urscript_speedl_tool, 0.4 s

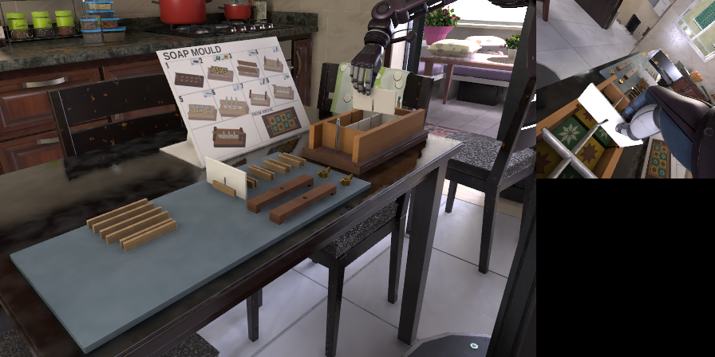R 259 250 1087, -1 100 -1, -59 -2 -81, 0, tips 12 32 104, 17 45 106, 3 44 105, -10 42 102, -23 41 92. Base. Camera 1166, 0 42 91, 100 1 0

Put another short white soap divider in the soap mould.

speedl(in_tool([-0.002, 0.000, 0.018, -0.07, 0.13, 0.00]), a=5)
rq_move(255)
set_thumb([0.000, 0.000, 0.000])
set_index([0.000, 0.000, 0.000])
set_middle([0.000, 0.000, 0.000])
set_ring([0.000, 0.000, 0.000])
set_little([0.000, 0.000, 0.000])
set_base([0.000, 0.000, 0.000])
